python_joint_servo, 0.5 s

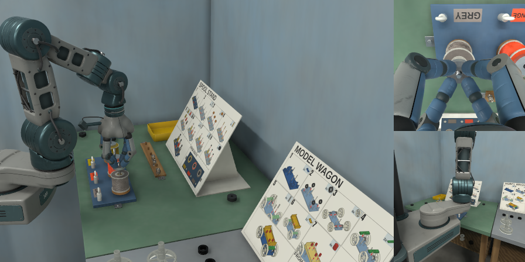R joints 15 -60 -13 144 0 49 -16, 375 106 924, 0 0 -100, 50 87 0, 18, tips 0 -19 156, 18 0 156, 0 18 156, -19 0 157. Torso joints 570. Base. Camera 579 -1131 1544, 3 92 -39, 100 -4 0
arm.servo_j([0.270, -1.040, -0.232, 2.513, -0.001, 0.858, -0.277])
arm.gripper.move(0.018)
arm.move_thumb(0.000, -0.019, 0.156)
arm.move_index(0.018, 0.000, 0.156)
arm.move_middle(0.000, 0.018, 0.156)
arm.move_ring(-0.019, 0.000, 0.157)
torso.move(0.570)
base.move(0.000, 0.000, 0.000)

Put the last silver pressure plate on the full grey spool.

arm.servo_j([0.274, -1.046, -0.193, 2.532, -0.002, 0.799, -0.275])
arm.gripper.move(0.003)
arm.move_thumb(0.000, -0.015, 0.154)
arm.move_index(0.011, 0.000, 0.153)
arm.move_middle(0.000, 0.011, 0.153)
arm.move_ring(-0.011, 0.000, 0.153)
